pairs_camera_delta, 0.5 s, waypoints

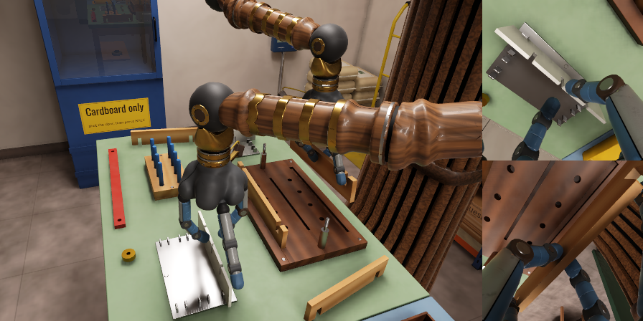R 203 -14 924, 4 86 50, 97 -15 18, 5, tips 0 -13 178, 116 0 177, 0 12 178, -124 -1 174. L -57 150 738, -4 84 53, 94 -15 32, 18, tips 0 19 179, 146 0 158, 0 -18 179, -145 0 159. Base. Camera 1475, 5 -84 -53

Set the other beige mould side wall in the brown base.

R: position x=+9 y=+49 z=+25 rotation rx=-0.7 ry=+0.3 rz=-0.4 grip=-5 thumb thumb_x=+0 thumb_y=+30 thumb_z=-22 index index_x=+0 index_y=+0 index_z=-1 middle middle_x=+0 middle_y=-41 middle_z=-36 ring ring_x=-5 ring_y=+0 ring_z=-3 | L: position x=+0 y=+0 z=+0 grip=+1 thumb thumb_x=+0 thumb_y=+0 thumb_z=-1 index index_x=+0 index_y=+0 index_z=+0 middle middle_x=+0 middle_y=-1 middle_z=+0 ring ring_x=-2 ring_y=+0 ring_z=-2 | base forward=+0 left=+0 turn_left=+0.0
